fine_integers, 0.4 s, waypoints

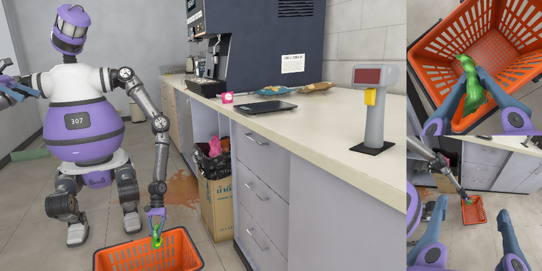R 422 -100 933, 17 83 -53, 98 -21 -2, 100. L 514 291 268, 52 -19 -83, -35 -94 0, 2. Camera 1588 271 1034, -93 24 -29, 27 96 -7
42193,-9976,93259,-18077,-14421,-9760,10000,51450,29093,26796,28672,-5129,8701,240

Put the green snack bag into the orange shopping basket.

42185,-9966,93260,-18071,-14425,-9753,10000,51412,28950,23273,28464,-5104,9114,129
